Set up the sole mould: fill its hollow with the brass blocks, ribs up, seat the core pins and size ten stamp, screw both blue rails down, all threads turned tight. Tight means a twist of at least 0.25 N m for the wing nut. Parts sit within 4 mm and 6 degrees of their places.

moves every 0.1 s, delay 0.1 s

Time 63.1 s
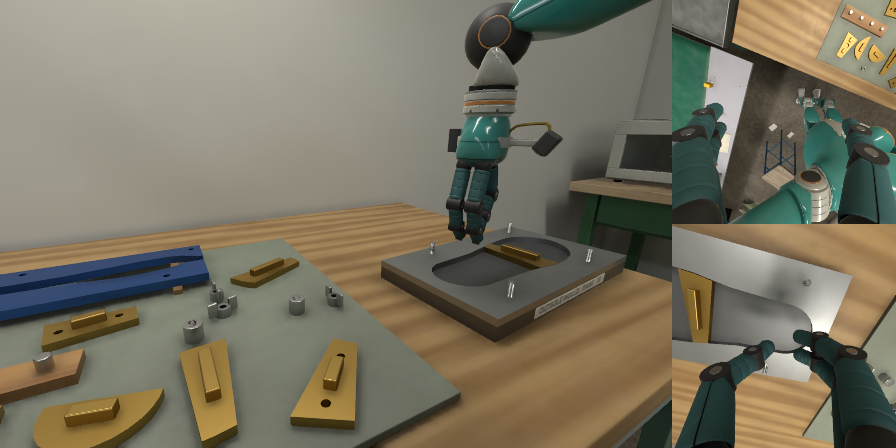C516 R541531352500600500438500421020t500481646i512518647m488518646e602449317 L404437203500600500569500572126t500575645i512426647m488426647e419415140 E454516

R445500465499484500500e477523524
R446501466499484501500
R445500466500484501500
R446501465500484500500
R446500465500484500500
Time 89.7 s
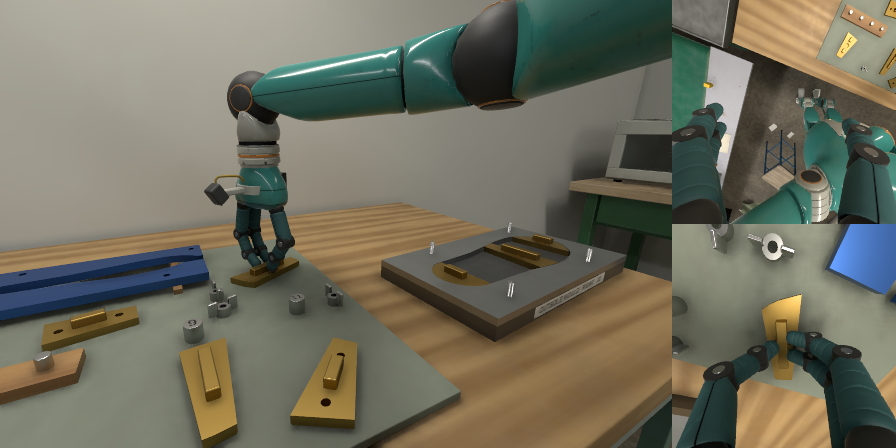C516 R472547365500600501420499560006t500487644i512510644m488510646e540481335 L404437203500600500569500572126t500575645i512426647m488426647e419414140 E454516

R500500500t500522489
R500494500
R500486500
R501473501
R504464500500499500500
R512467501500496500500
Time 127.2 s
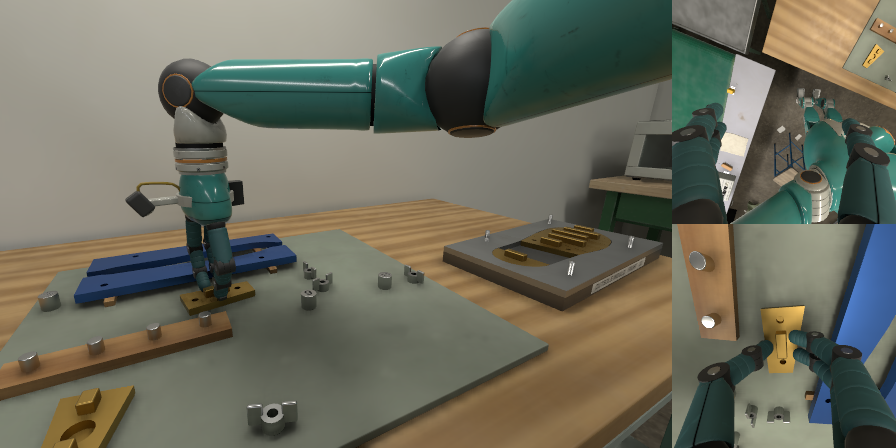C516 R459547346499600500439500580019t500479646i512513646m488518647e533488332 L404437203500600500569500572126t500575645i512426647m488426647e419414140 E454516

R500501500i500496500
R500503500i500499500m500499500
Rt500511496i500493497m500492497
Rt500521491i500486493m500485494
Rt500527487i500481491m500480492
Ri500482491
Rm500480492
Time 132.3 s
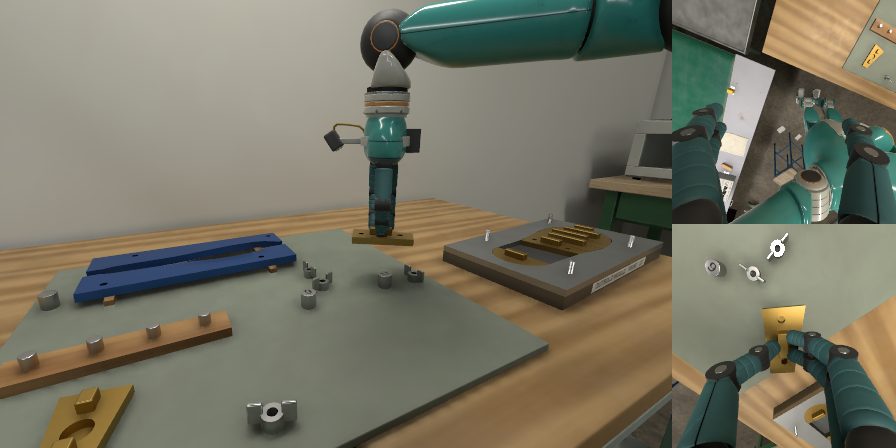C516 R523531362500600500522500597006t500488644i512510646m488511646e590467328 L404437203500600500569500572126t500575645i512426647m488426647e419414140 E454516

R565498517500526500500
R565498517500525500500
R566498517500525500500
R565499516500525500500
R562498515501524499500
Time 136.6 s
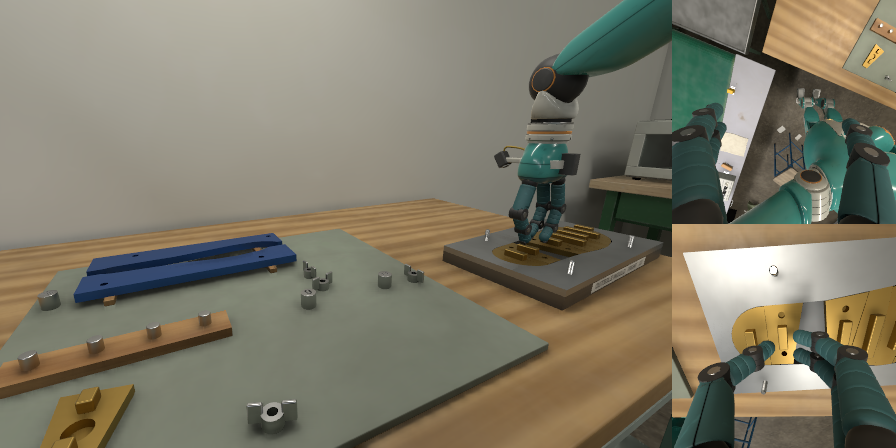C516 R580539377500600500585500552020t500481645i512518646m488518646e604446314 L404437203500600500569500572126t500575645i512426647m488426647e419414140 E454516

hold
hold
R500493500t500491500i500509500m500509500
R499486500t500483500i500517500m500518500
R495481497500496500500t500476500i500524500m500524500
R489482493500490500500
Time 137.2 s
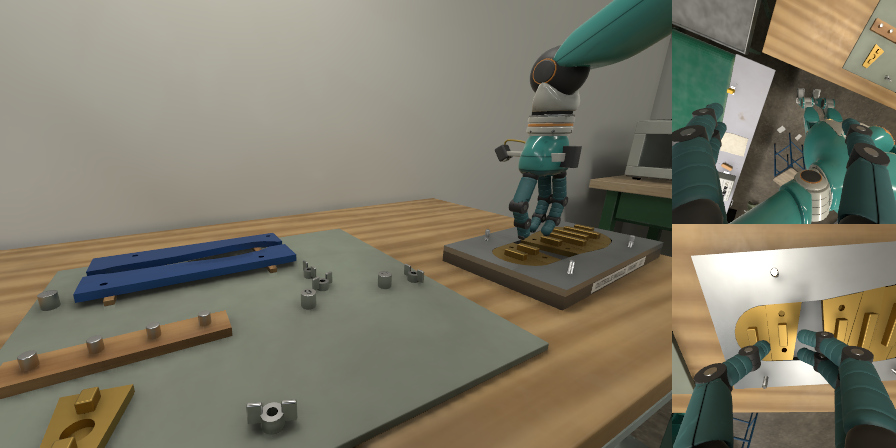C516 R580536377500600500585500552036t500473646i512526646m488526646e604444314 L404437203500600500569500572126t500575645i512426647m488426647e419414140 E454516

R481488488500481500500e502492494
R472495483500473500500i500504500
R462500477499465500500
R455501472499458500500
R452501469499453500500
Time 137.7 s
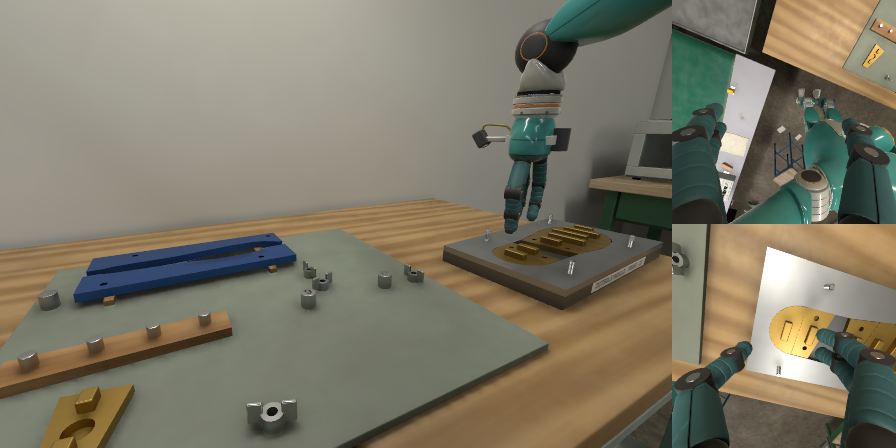C516 R568531369500600500558500582071t500455646i512544646m488543646e604441311 L404437203500600500569500572126t500575645i512426647m488426647e419414140 E454516

R451500468500452500500
R450500468500452500500
R450501468499453500500
R449501469499453500500
R450501469499452500500
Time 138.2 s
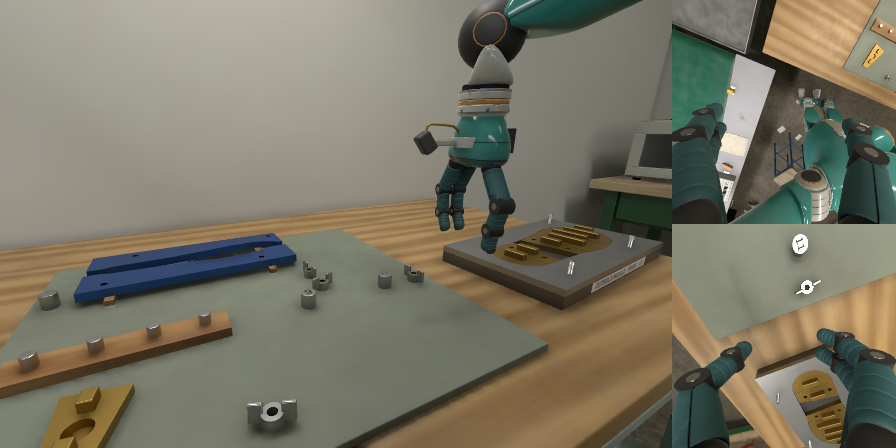C516 R539531350500600500465500594071t500455646i512544647m488543646e601450318 L404437203500600500569500572126t500575645i512426647m488426647e419414140 E454516

R450500468499452500500
R450500468499453500500e471538525
R450501469499453500500e464536524
R450501469500452500500
R450500468500452500500
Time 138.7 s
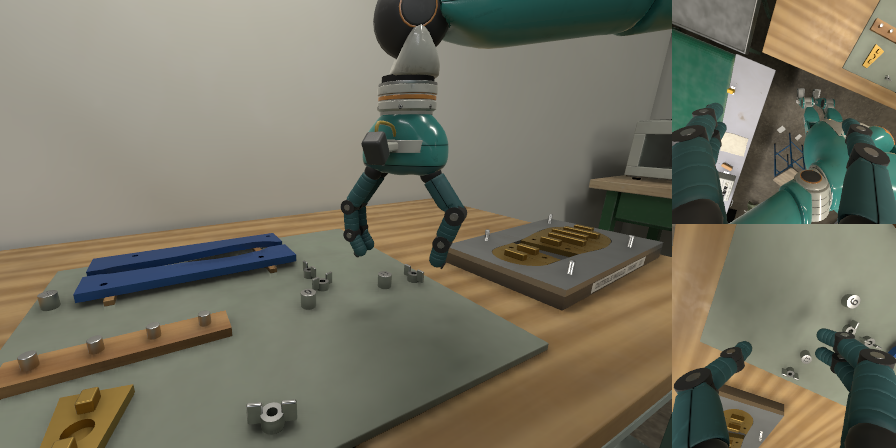C516 R515531334500600500408500539071t500455646i512544647m488543646e590466328 L404437203500600500569500572126t500575645i512426647m488426647e419414140 E454516

R450501468499453500500
R450500468499453500500
R451500468500452500500
R451500468500452500500
R451501468500452500500
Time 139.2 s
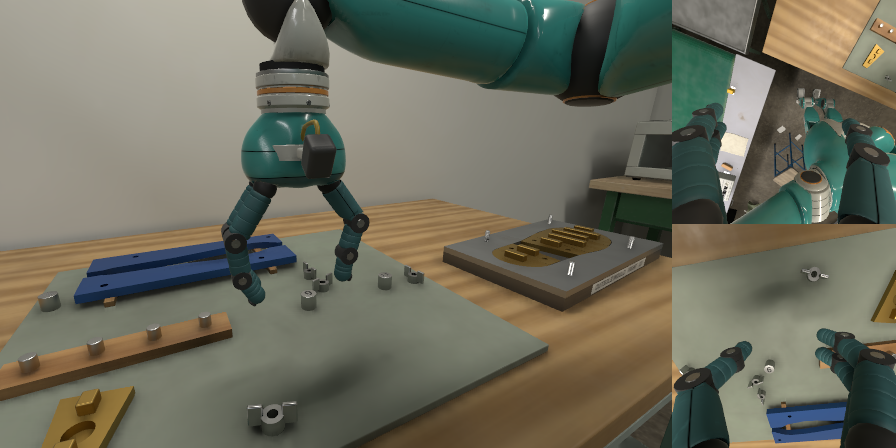C516 R486531315500600500417500445071t500455646i512544647m488543646e554483336 L404437203500600500569500572126t500575645i512426647m488426647e419414140 E454516

R450500468500452500500
R451500469500453500500
R454500471500456501500
R459501474500460501500
R467507479500468500500
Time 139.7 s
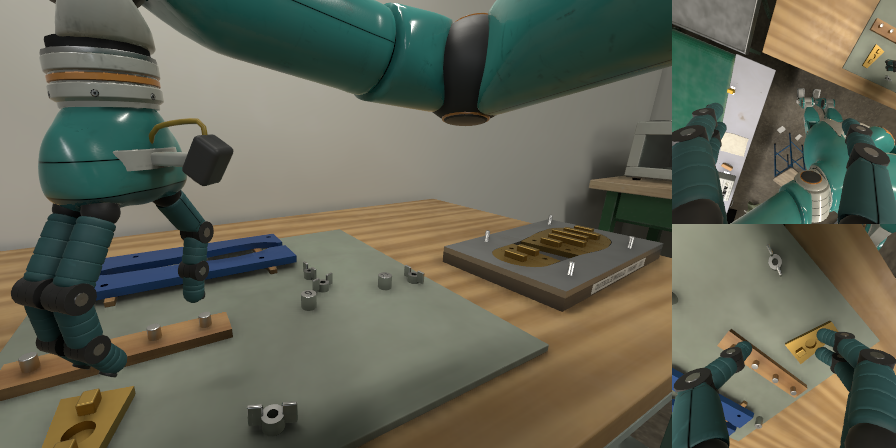C516 R463531300501600500480500402071t500455646i512544647m488543646e530485331 L404437203500600500569500572126t500575645i512426647m488426647e419414140 E454516

R476513484500476500500
R486517491500486501500
R494515497500494501500
R499510499
hold
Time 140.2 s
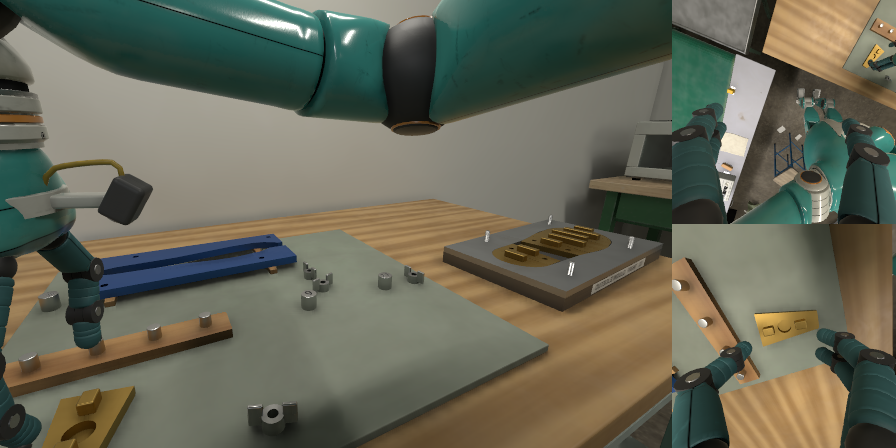C516 R452538293501600500518500402071t500455646i512544647m488543646e518488326 L404437203500600500569500572126t500575645i512426647m488426647e419414140 E454516

hold
hold
hold
R501504500
R502509500
R502515500
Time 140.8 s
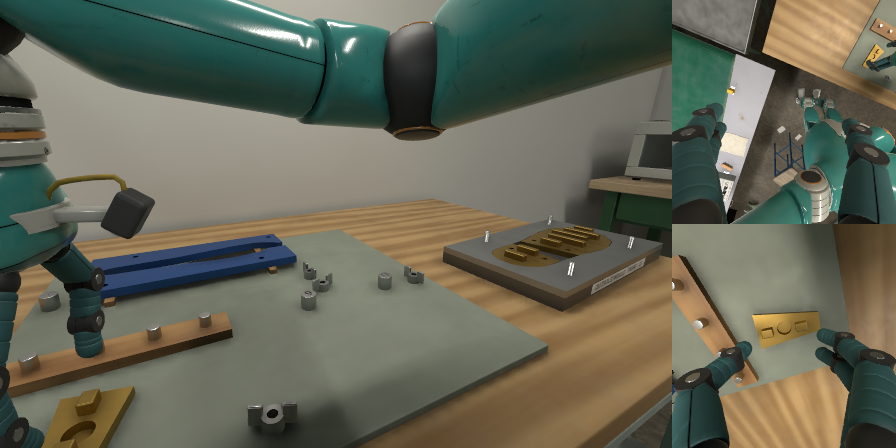C516 R452540293500600500518500402071t500455646i512544647m488543646e518489326 L404437203500600500569500572126t500575645i512426647m488426647e419414140 E454516

R502517500500499500500
R502515500
R501511500
hold
hold
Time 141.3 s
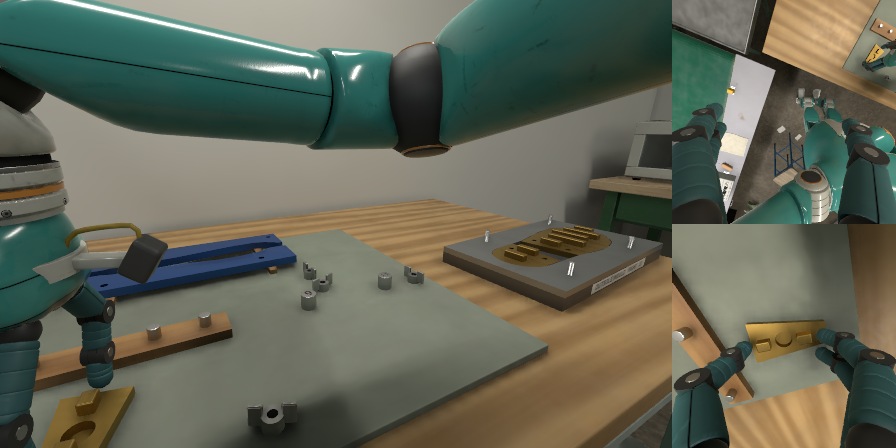C516 R452547293500600500519500402071t500455646i512544646m488543646e520492325 L404437203500600500569500572126t500575645i512426647m488426647e419414140 E454516

hold
Rt500519500i500501500
Rt500515502i500499500
Rt500515502i500486501
Rt500513499
R500501499t500517499
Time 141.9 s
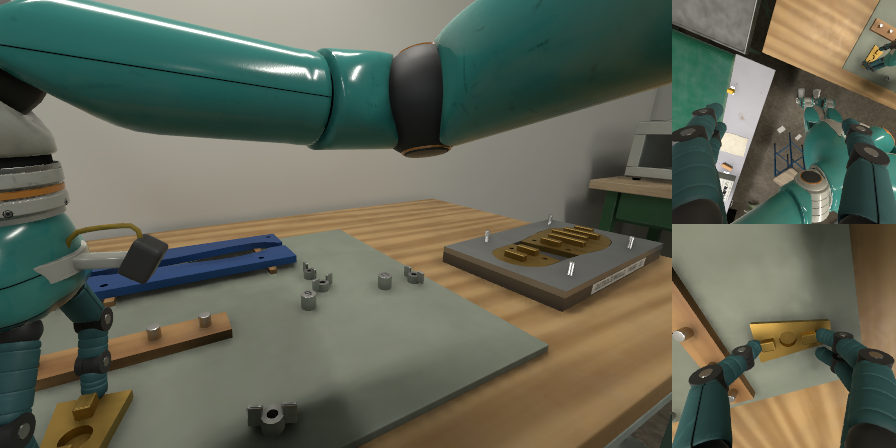C516 R452546293500600500519500402059t500467648i512542647m488543646e520492325 L404437203500600500569500572126t500575645i512426647m488426647e419414139 E454516

Rt500519498
hold
Rt500516498i500486499
Ri500485499
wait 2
R500496497
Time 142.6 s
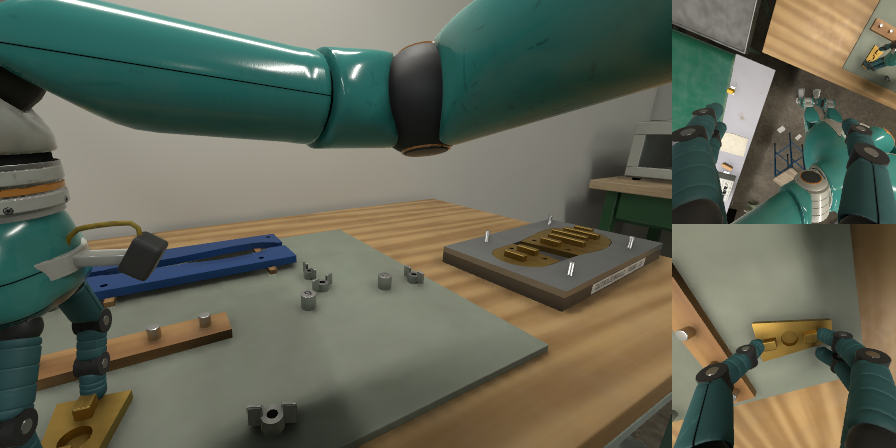C516 R452546293500600501518501402057t500469649i512543648m488543646e520492325 L404437203500600500569500572126t500575645i512426647m488426647e419414140 E454516

R500487497
R500474499500501500500
R503465502500503500500e501479506
R512469508499507500500
R522478513499513500500
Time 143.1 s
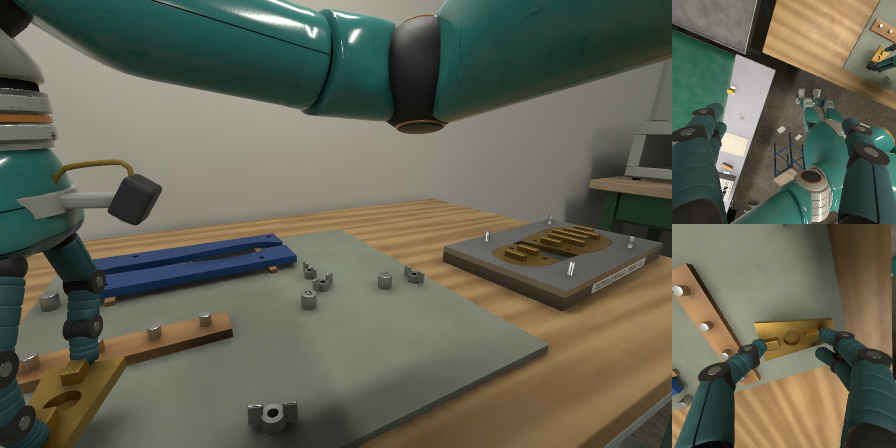C516 R454535293500600500515500401056t500472649i512546648m488543646e519487327 L404437203500600500569500572126t500575645i512426647m488426647e419414140 E454516

R532489520500519500500
R540496525500524500500
R548499529500528500500
R554499532500532500500
R556499534499533499500
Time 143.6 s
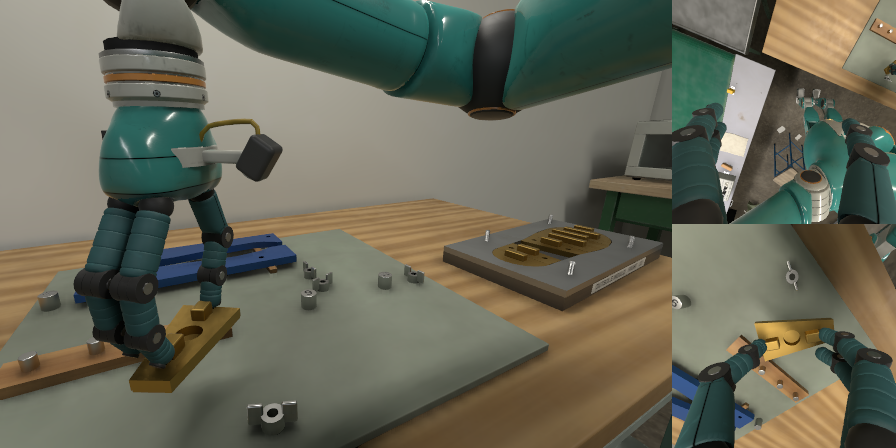C516 R477531308499600500467500405056t500472649i512546648m488543646e546483335 L404437203501600500569500572126t500575645i512426647m488426647e419414140 E454516

R556499535499533499500
R556499534500533500500
R556500534500534500500
R556499534500534499500
R557499534500533499500
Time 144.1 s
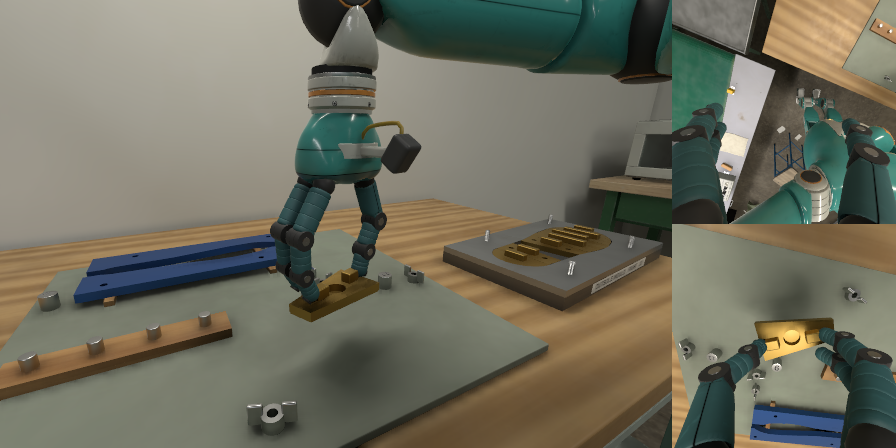C516 R504531325499600500422499438056t500472649i512546648m488543646e576475334 L404437203501600500569500572126t500575645i512426647m488426647e419414140 E454516

R556499534500533500500
R556499535500533500500
R556498535500533500500
R557498534500533499500
R557498534501533499500
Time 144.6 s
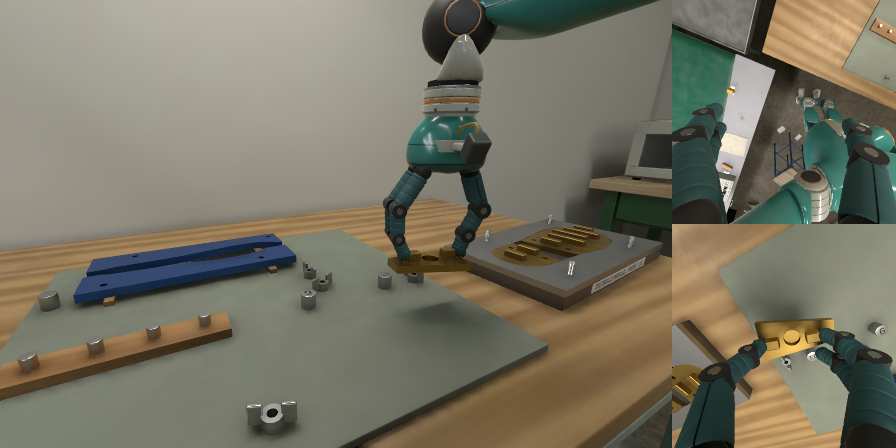C516 R534531344500600499400500495056t500472649i512546648m488543646e600454320 L404437203500600500569500572126t500575645i512426647m488426647e419414140 E454516

R557499534501533500500
R557499534501533500500
R556499534500533500500
R556498534500533500500e504496494
R556498534501533500500
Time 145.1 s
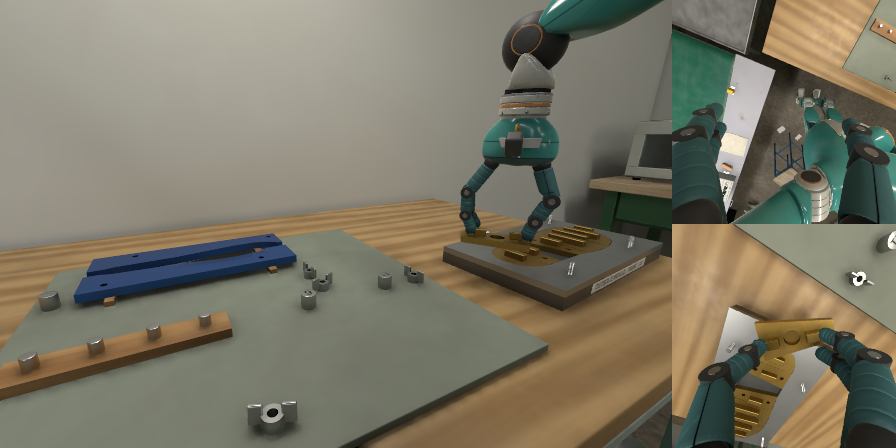C516 R567531364500600499420500560056t500472649i512546648m488543646e605438309 L404437203500600500569500572126t500575645i512426647m488426647e419414140 E454516

R553498532501532499500
R549500528500529499500
R539502522500523500500
R528505517501517500500
R516509510501510499500
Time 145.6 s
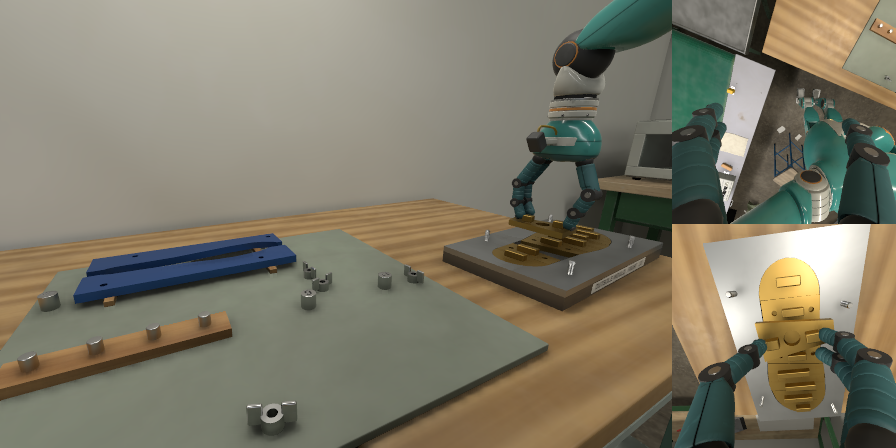C516 R589532378499600500455500589056t500472649i512546648m488544646e605442311 L404437203500600500569500572126t500575645i512426647m488426647e419414140 E454516

R507512504
R502508501
R500502500500500500500
R500499500
hold
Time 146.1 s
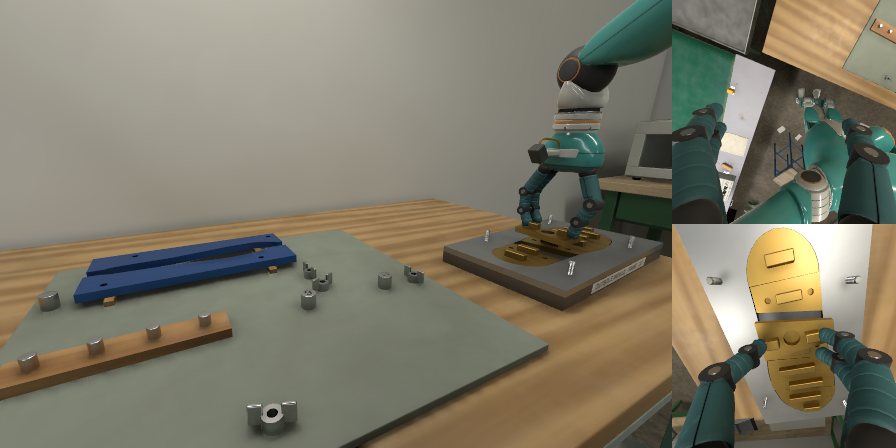C516 R592536379500600500460500592056t500472649i512546648m488544646e605445313 L404437203500600500569500572126t500575645i512426647m488426647e419414140 E454516

hold
R499503498501501499500
R498508496502501499500
R498511496502501498500
R498511497
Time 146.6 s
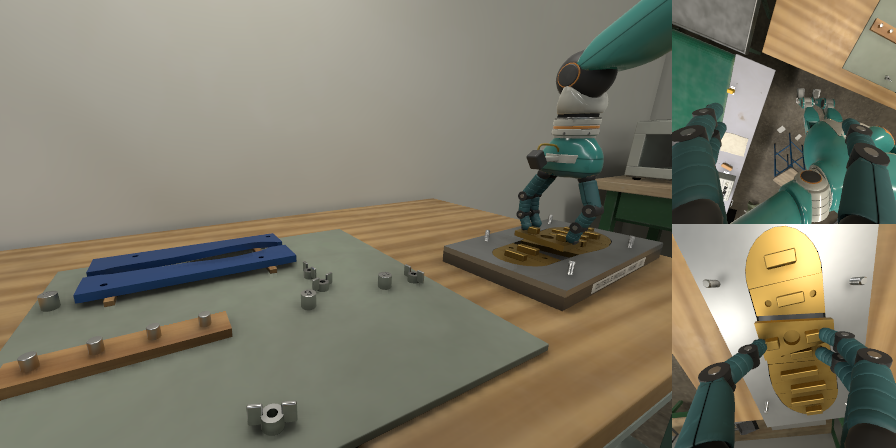C516 R592539379502600502461499592056t500472649i512546648m488544646e605445313 L404437203500600500569500572126t500575645i512426647m488426647e419414140 E454516

R498510498
R500507499
R500506500
R499506499500500500500
hold
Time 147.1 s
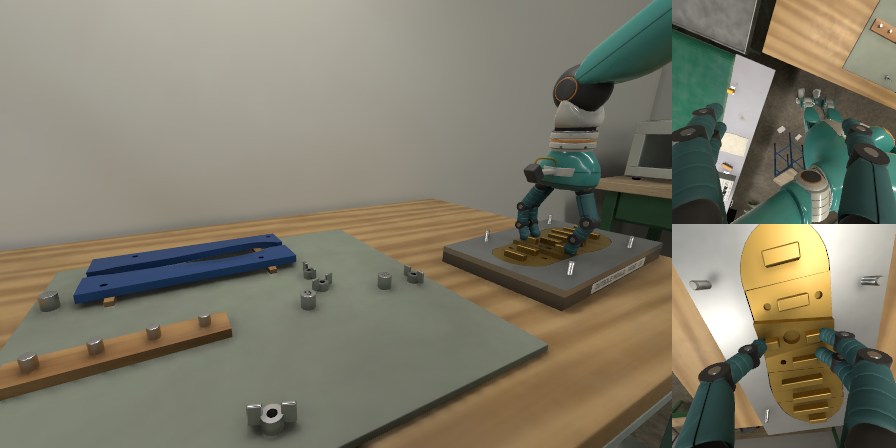C516 R592543378503600502462499592056t500472649i512546648m488544646e605447314 L404437203500600500569500572126t500575645i512426647m488426647e419414140 E454516

R500501500
hold
hold
R500502500t500506499i500491500
Rt500499500i500499500
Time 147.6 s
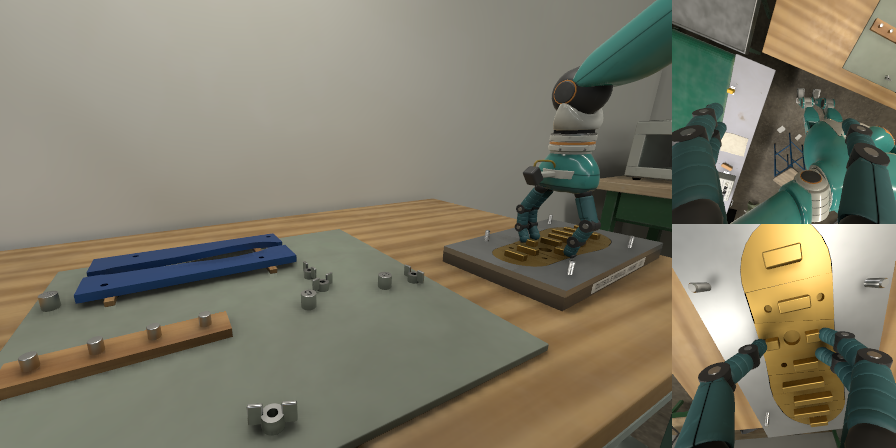C516 R591543378503600502462500592056t500472649i512546648m488544646e605447314 L404437203500600500569500572126t500575645i512426647m488426647e419414140 E454516

Rt500498500i500501500m500502500
Rt500497500i500502500m500503500
Rt500495499i500503500m500505500
Rt500490498i500509500m500508500
Rt500477496i500515499m500512500
Rt500475495i500511499m500508500
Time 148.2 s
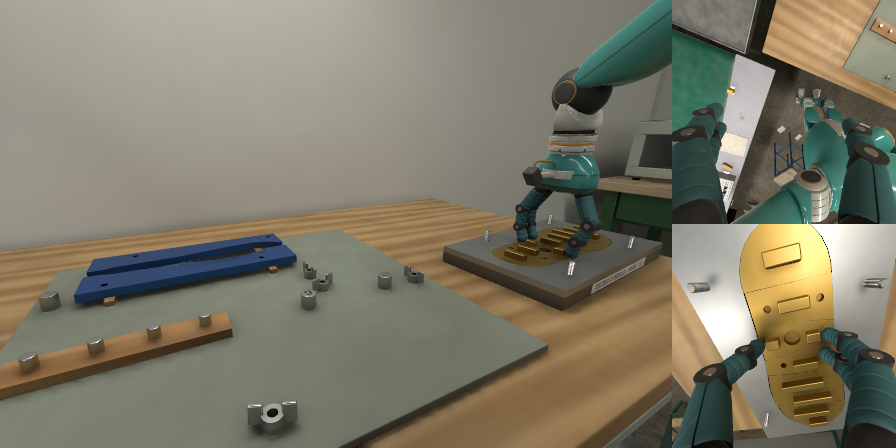C516 R591544378503600502462499592070t500465648i512554649m488550646e605447314 L404437203500600500569500572126t500575645i512426647m488426647e419414140 E454516

Rt500485496i500504498m500502500
Rt500499500i500498499m500496500
Rt500505501i500496499m500494500
Rt500505501i500495499m500493500
Ri500494499m500494500
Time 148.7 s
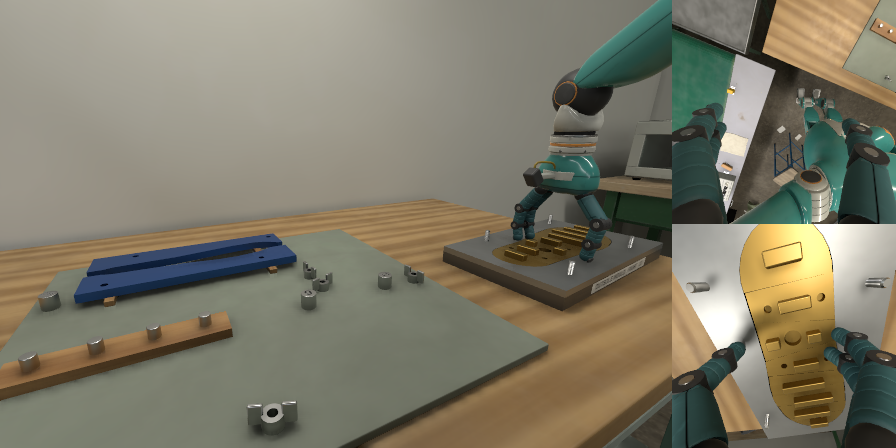C516 R591544378503600502462499592088t500450645i512558647m488551646e605447314 L404437203500600500569500572126t500575645i512426647m488426647e419414140 E454516

Rt500502500i500494500
Ri500494500
Ri500494500
Ri500495500
hold
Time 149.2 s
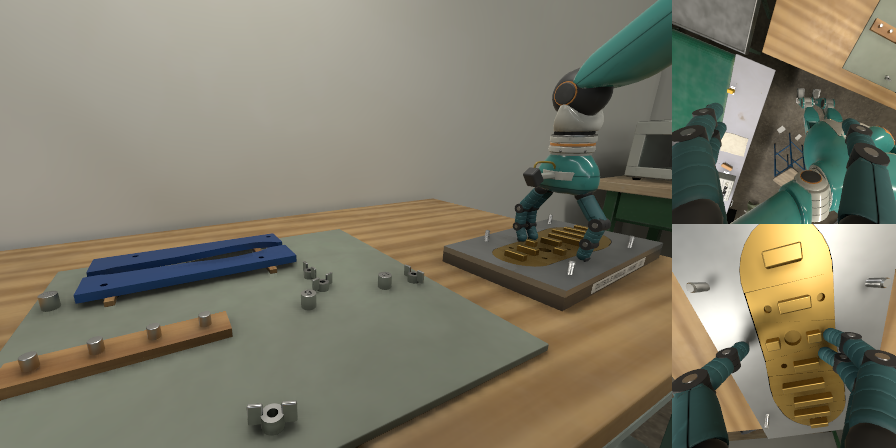C516 R591544378503600502462499592079t500452645i512550646m488547646e605447314 L404437203500600500569500572126t500575645i512426647m488426647e419414140 E454516

Ri500497500
hold
R500497500i500497500
R500492500i500496500
R500488500
R500487500i500499500
R500490500
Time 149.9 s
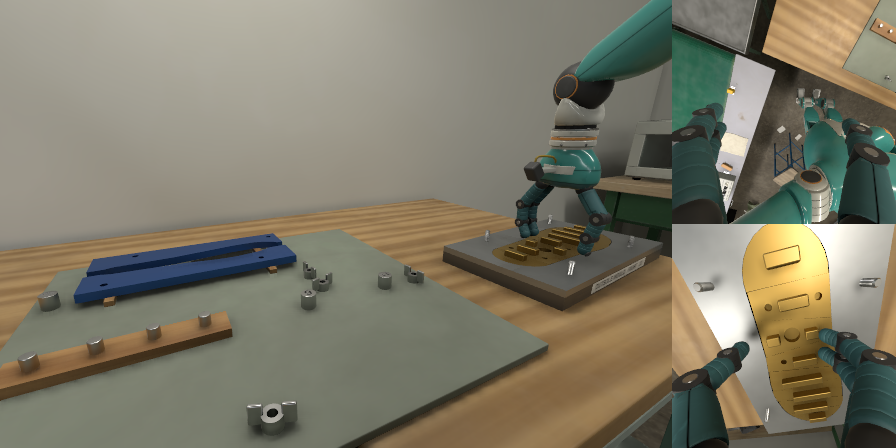C516 R591540378503600502462499592077t500452645i512545646m488547646e605445313 L404437203500600500569500572126t500575645i512426647m488426647e419414140 E454516

R500495500i500501500
hold
hold
R500493500t500504500i500495500m500496500
R499486500t500512500i500488500m500488500
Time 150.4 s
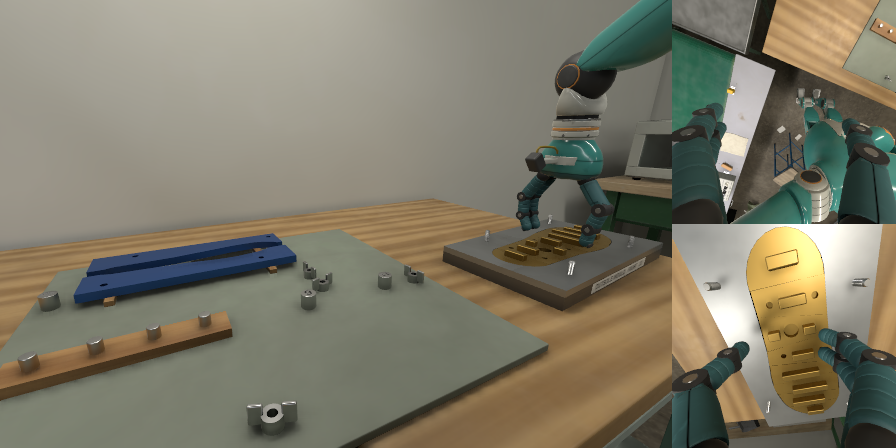C516 R591538378503600502462499592077t500452645i512546646m488547646e605444313 L404437203500600500569500572126t500575645i512426647m488426647e419414140 E454516

R494482497500499500500i500488500m500488500
R486484494500498500500t500512500i500488500m500488500
R475489491500496500500t500511500i500488500m500488500
R465496486499494500500t500511500i500488500m500488500
R453500481499492500500t500511500i500488500m500488500
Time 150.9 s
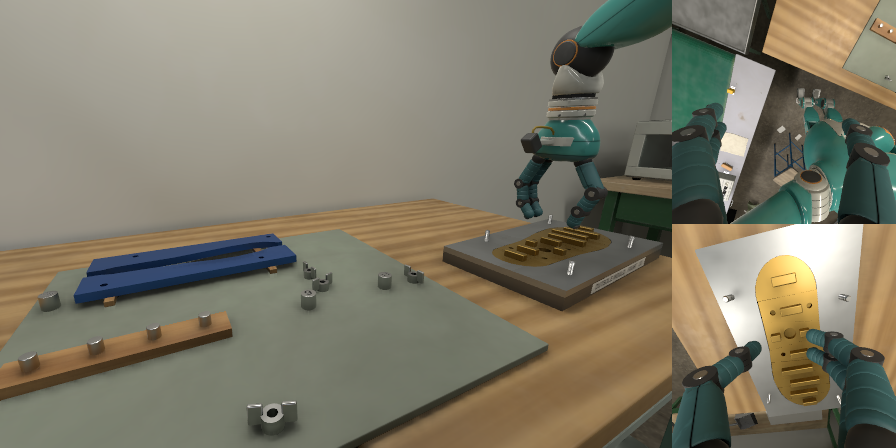C516 R583531375503600502457499590042t500470645i512528646m488529647e605440310 L404437203500600500569500572126t500575645i512426647m488426647e419414140 E454516

R444501477499491500500t500502500i500498500m500498500
R439501475499490500500t500511497i500492498m500492498
R438501475499490501500t500504500i500497500m500495500
R438501475499490501500
R438501475499490501500t500503500i500497500m500497500
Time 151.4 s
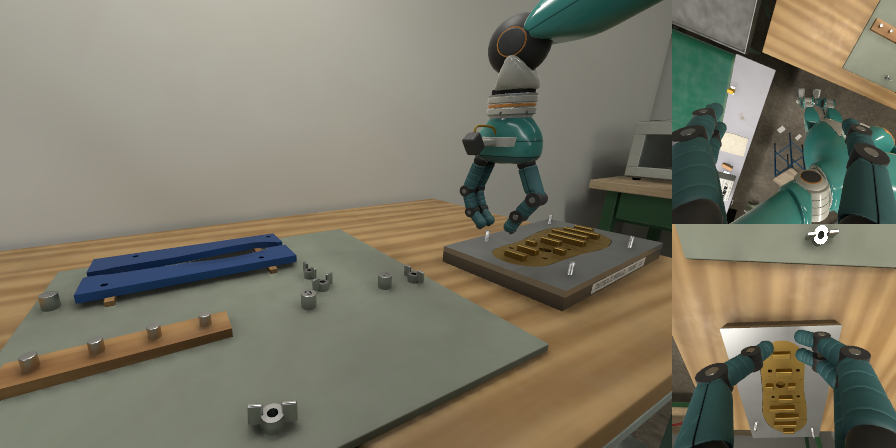C516 R556531363503600502444500583021t500481644i512518646m488519646e604444313 L404437203500600500569500572126t500575645i512426647m488426647e419414140 E454516

R438500475499490501500t500514495i500488496m500489496
R438500475499490500500t500502500i500498500m500497500
R438501475500490500500t500496502i500504501m500503501e468540527
R438501475500490500500t500492503e461536525
R438500474499490501500i500504501
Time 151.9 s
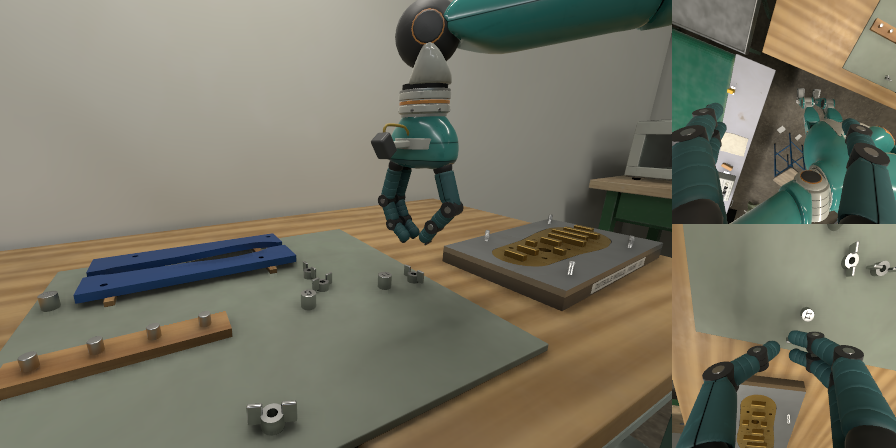C516 R523531349502600501429500571012t500485644i512514645m488514646e593464326 L404437203500600500569500572126t500575645i512426647m488426647e419414140 E454516

R439500474499490501500
R439501474499490500500
R438501475500489500500
R438501475500489500500
R439500475500490501500
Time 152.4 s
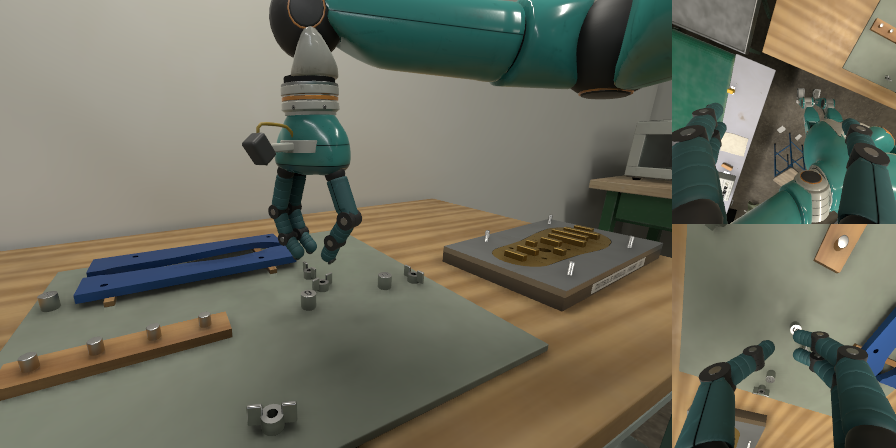C516 R490531336501600501417501556020t500481645i512518646m488518646e564480335 L404437203500600500569500572126t500575645i512426647m488426647e419414140 E454516

R439500474500490501500
R439500474500490501500
R439500475500490501500e439500487
R440500475500490501500e441496482
R443500477500490501500
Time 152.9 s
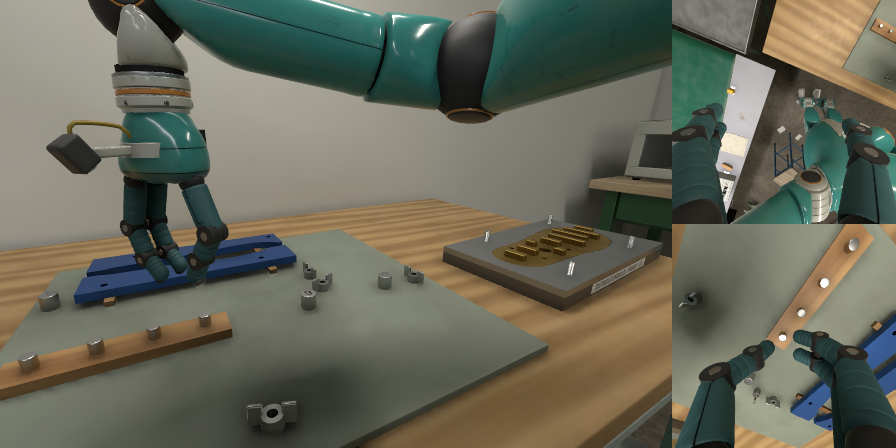C516 R458531322501600500408501539020t500481645i512518646m488518646e530484332 L404437203500600500569500572126t500575645i512426647m488426647e419414140 E454516

R449500479500491501500
R460507483500493501500
R470512488500495501500
R483515494
R493514497
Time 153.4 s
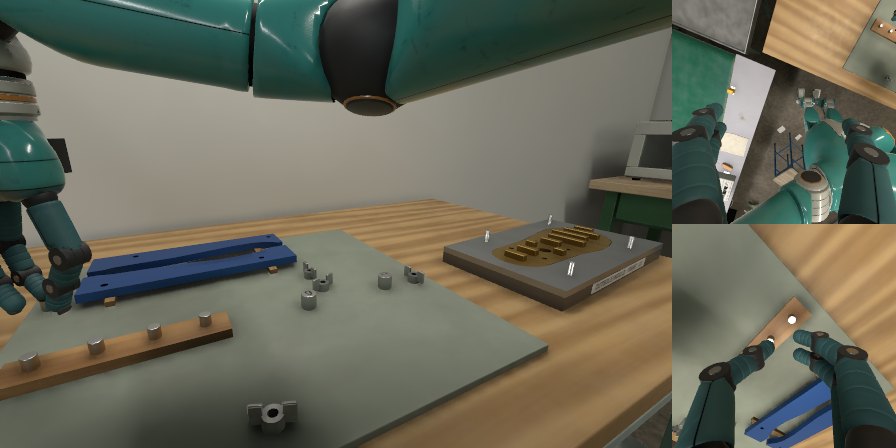C516 R433533311500600500403500525020t500481645i512518646m488518646e507483320 L404437203500600500569500572126t500575645i512426647m488426647e419414140 E454516

R498510499
hold
hold
R501500500500499500500
hold
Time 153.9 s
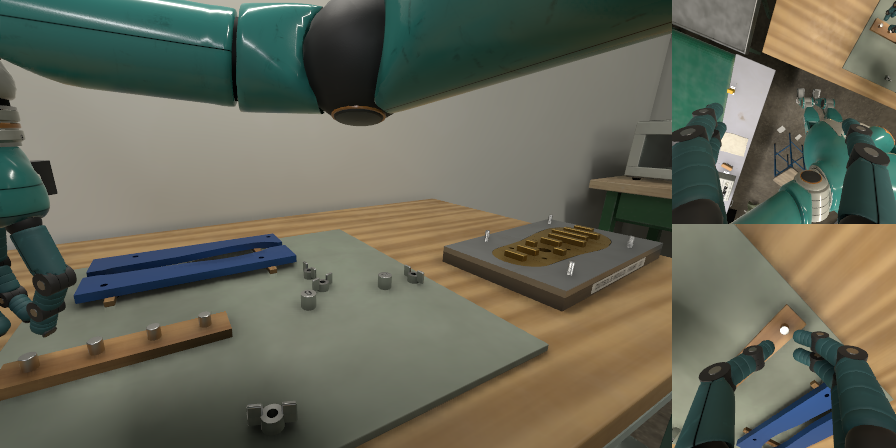C516 R431537310500600500403500525020t500481645i512518646m488518646e505485318 L404437203500600500569500572126t500575645i512426647m488426647e419414140 E454516

hold
hold
R499504500
R499510500
R499515500
R499517501
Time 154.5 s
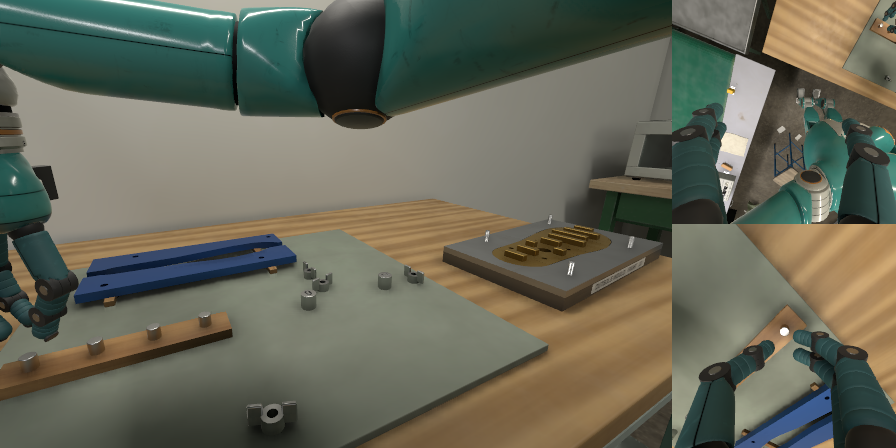C516 R431540310500600500403500524020t500481645i512518646m488518646e505487318 L404437203500600500569500572126t500575645i512426647m488426647e419414140 E454516

R499515500
R500511500
R500505500
hold
R500500500
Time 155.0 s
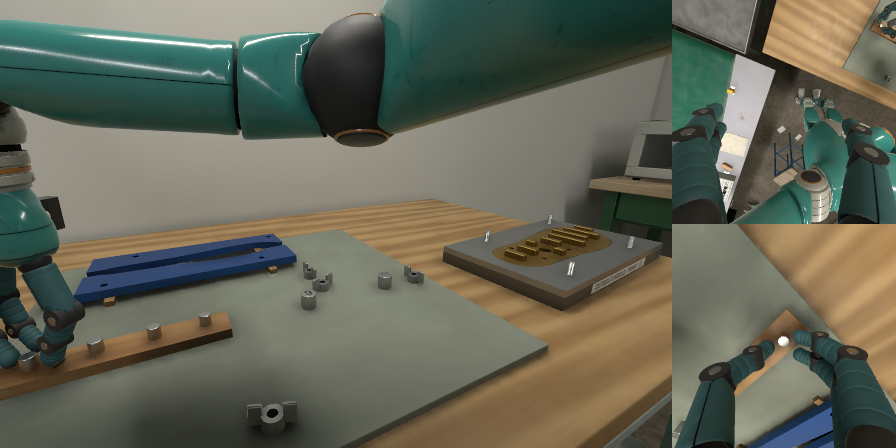C516 R431546311500600500403500524020t500481645i512518646m488518646e505490317 L404437203500600500569500572126t500575645i512426647m488426647e419414140 E454516

hold
Rt500504500i500497500m500497500
Ri500496500m500496500
Rt500505500i500496500m500496500
Rt500505500i500496500m500496500
Rt500504500i500496500m500496500
Rt500505500i500496500m500496500
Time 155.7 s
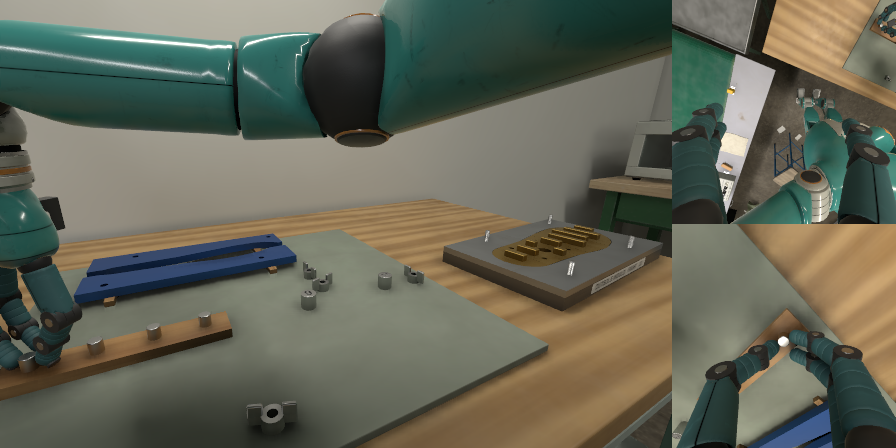C516 R431546311500600500403500524008t500488645i512513647m488512646e505490317 L404437203500600500569500572126t500575645i512426647m488426647e419414140 E454516

Rt500499500i500501500m500496500
Rt500499500m500496500
Rm500496500
Rm500495500
Rt500503499i500498499m500499499
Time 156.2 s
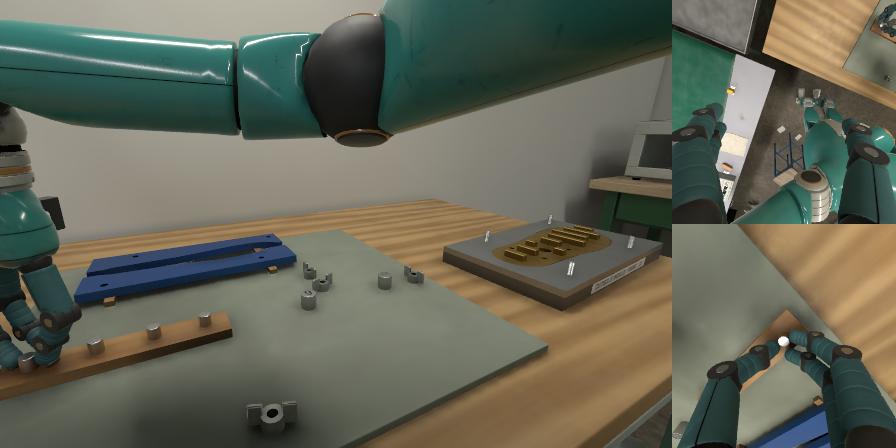C516 R431546311500600500403500524006t500487646i512514647m488506646e505490317 L404437203500600500569500572126t500575645i512426647m488426647e419414140 E454516

Rt500505498i500496499m500499499
Rt500505500i500495500m500499500
Rt500501500i500499500
Rt500502499i500497499m500498500
R500500500i500497498
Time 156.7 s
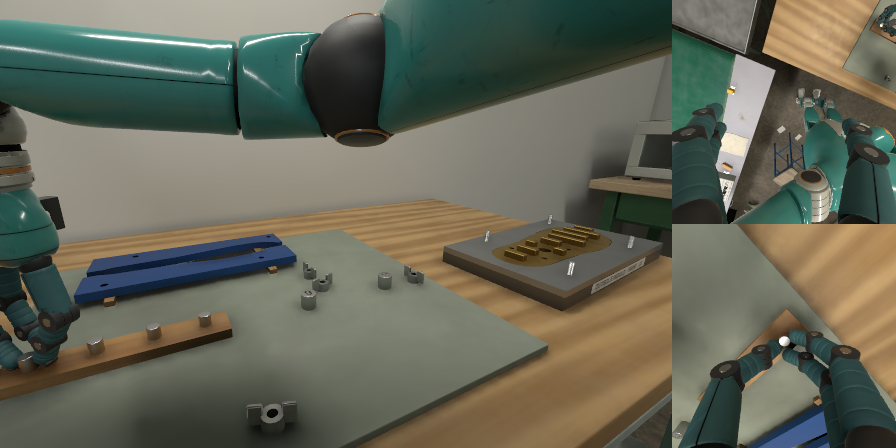C516 R431546311500600500403500524003t500489645i512513647m488505646e505490317 L404437203500600500569500572126t500575645i512426647m488426647e419414140 E454516

R500498500t500504498i500495498m500497499
R500493500
R500487500t500504499
R501477500
R503469501
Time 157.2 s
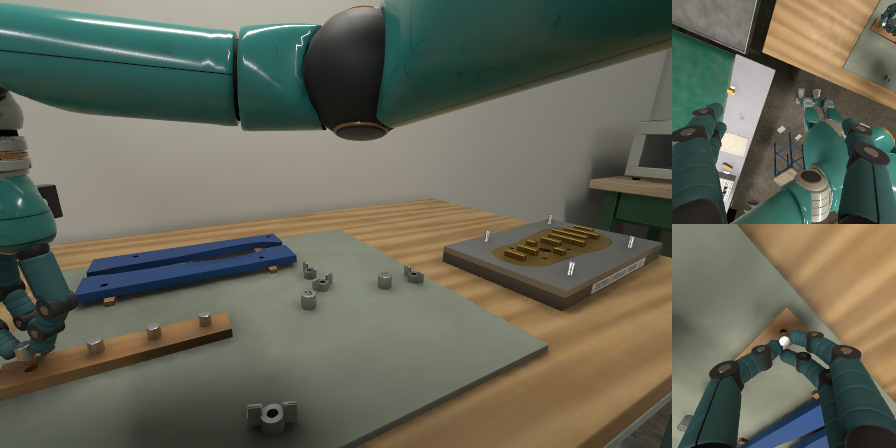C516 R431542311500600500403500524000t500490645i512513647m488502645e505488318 L404437203500600500569500572126t500575645i512426647m488426647e419414140 E454516

R511471506
R522480511e520489517
R534489517
R542496522
R550500526
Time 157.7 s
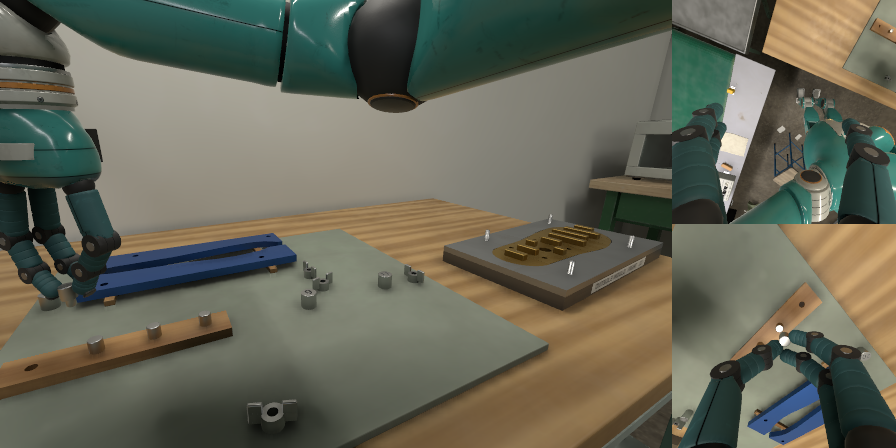C516 R442530316500600500403500524000t500490645i512513647m488502645e514482325 L404437203501600500569500572126t500575645i512426647m488426647e419414140 E454516

R556500528
R559500529
R560500530
R559500530
R559500530
